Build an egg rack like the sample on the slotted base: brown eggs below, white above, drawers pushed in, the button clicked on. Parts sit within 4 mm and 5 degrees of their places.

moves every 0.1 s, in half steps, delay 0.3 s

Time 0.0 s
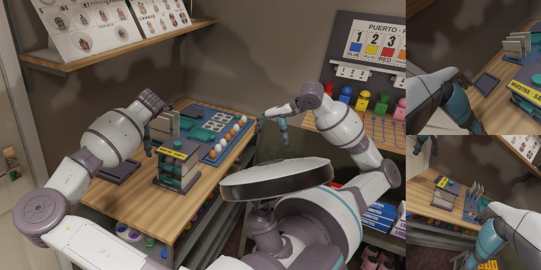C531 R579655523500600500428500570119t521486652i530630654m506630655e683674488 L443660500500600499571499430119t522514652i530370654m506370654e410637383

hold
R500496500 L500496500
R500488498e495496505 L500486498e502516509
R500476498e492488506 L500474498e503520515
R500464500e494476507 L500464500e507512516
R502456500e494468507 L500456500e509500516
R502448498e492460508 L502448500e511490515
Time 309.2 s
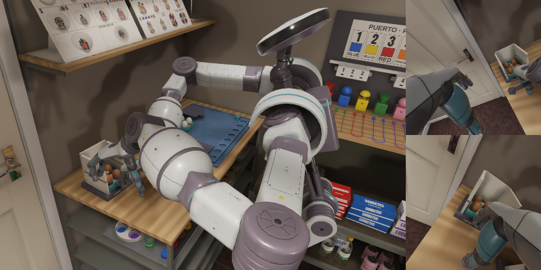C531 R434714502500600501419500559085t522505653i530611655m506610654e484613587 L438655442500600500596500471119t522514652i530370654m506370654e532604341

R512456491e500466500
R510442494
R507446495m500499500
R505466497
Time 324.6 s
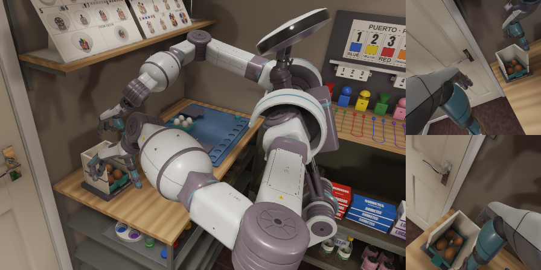C531 R412668528501600500406501534086t521486652i522630653m509555593e498587614 L438655442500600500596500471119t522514652i530370654m506370654e532604341

Rt500496499i501505498m500501505
Rt499487494i503513494m498514525
Rt500479487i506523485m497554545
Rt504476483i506525482m497588535
Rt500483485i505518483m499582512
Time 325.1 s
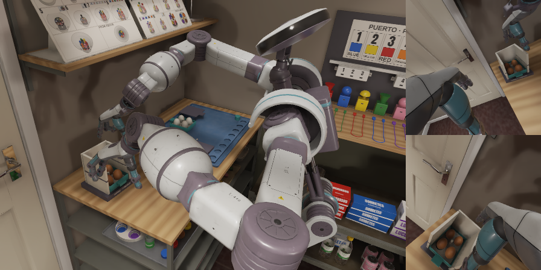C531 R412668527501600500406501534089t521484651i522631652m509555597e498587614 L438655442500600500596500471119t522514652i530370654m506370654e532604341

Rt500490491
Rt495496495i501504495m501518495
Rt499498497m501511495
R501502504t500502500i500497502m500504500 L498502502t500499500i500501500m500502500
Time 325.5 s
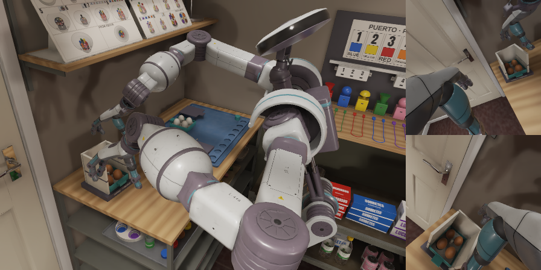C531 R412668527502600500406501534119t523458633i529657634m505644638e498588614 L438655442500600500596500471119t522514652i530370654m506370654e532604341

R511506523502496500500t501506504i500494506m500498504 L483516513503506503500t500495501i500505501m500505500
R522510548502490502500t500508508i500491509m500492508 L466534525506510508500t500492501i500508501m500508500
R533516573502482502500t500510510i500489510m500490510e549502575 L448552538510516510500t500490501i500509501m500510500
R539520591502480500500t500511509i500489509m500489509e562502588 L438560547513520513500t500490500i500510500m500511500
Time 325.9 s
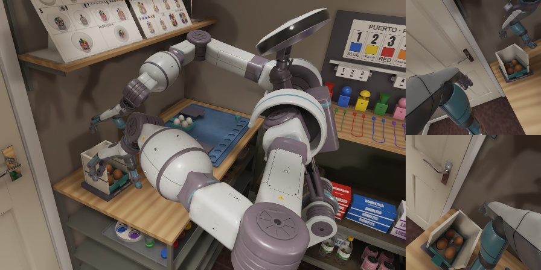C531 R412668528501600500406501534119t521457631i530658632m506657634e499588616 L438655442500600500596500471119t522513652i530372654m506371654e531605341

R543520598502478500500t501511507i500494504m500495504e571504592 L431566550515520516500t500490500i500510500m500511500
R545524598502478500500i500494504m500495503e577514593 L431570550515520516500t500490500i500510500m500511500
R546518596502478502500t500502502i500499500m500499500e583514588 L430568548515520516500t500489500i500510500m500511500
R546520596502478500500t500493496i500498501m500498501e589512586 L430568548517522516500t500489500i500511500m500511500
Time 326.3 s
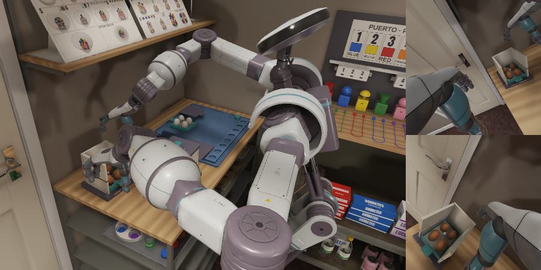C531 R419671544500600502402499522119t521469642i529645644m506645645e510589633 L426666451493599508591510460096t522500653i530384655m506384654e523611344

R545520598502478500500t500491495m500499501e590510576 L429566550516522518500t499500500i500499500m500501500
R545522598502478500500t500497498i500498502m500498502e594510573 L429568550514520518500t500494500i500503500m500502500
R545526598502478500500t500504501e596512567 L429572550515520516500t499500500i500501500m500502500
R544520596502478500500t500505502e597512561 L428568547515520516500t500496500m500505500
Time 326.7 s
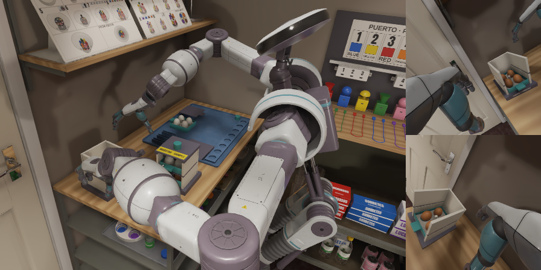C531 R428676564498600504400497505119t522470643i529642645m506643646e528591650 L411680462485597521582524448070t522488653i530397655m506397654e513622350

R540518587502480500500t500505503e586514548 L433562542515518516500t500496500i500504500m500504500
R536518578502482500500t500502501i500498501m500499500e579508540 L442556538513516513500t501493500i500505500m500502500
R533514571502484502500t500499500i501500500m500501500e571506532 L445548533511514513500t500501500i500500499e466560543
R532512569502486500500t500501501m500501500e568506528 L448548531510512510500t500499500i500501500m500501500e477588548
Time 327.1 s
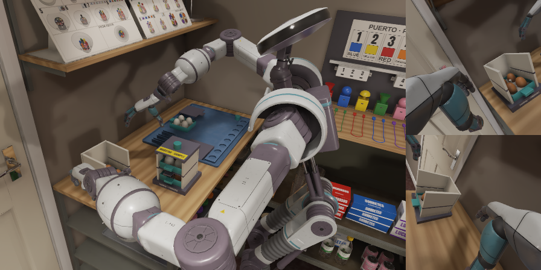C531 R438680584496600506401496489119t522472643i529640647m506641648e548594663 L397694472479592533570538440067t521486653i530398655m506400654e502634358

R531516564502486500500t500503501i500499500m500499500e562508524 L452552530508512510500e486606552
R528512568502486500500t499500500i500501499m500500499e563504520 L450548532509514512500t500499500e490612563
R537518580502482500500t500501500i500501500e571506522 L442558538511516513500i500501500e486626587
R542518594502480500500m500501500e580508520 L435564545513518513500
